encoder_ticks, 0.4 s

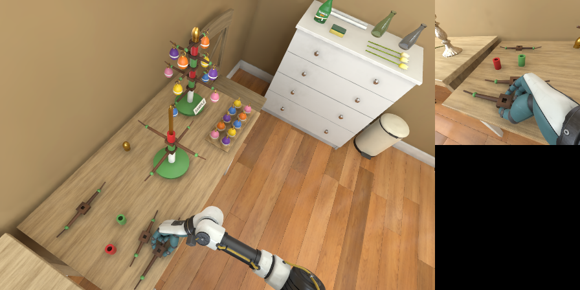R joints -1 39 96 78 -52 4, 444 -298 15, -1 67 -74, 100 1 -1, 17, tips 15 24 124, 15 68 125, 6 44 72, -10 40 64, -21 39 57. Torso joints 339. Base. Camera 342 -233 904, 14 -52 -84, -86 -49 16
2032,2494,3141,2937,1459,2098,17,15,24,124,15,68,125,6,44,72,-10,40,64,-21,39,57,339,0,0,2048

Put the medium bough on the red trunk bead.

2016,2569,3217,2956,1468,2184,2,16,36,121,16,56,123,6,44,67,-10,40,59,-20,39,54,339,0,0,2048
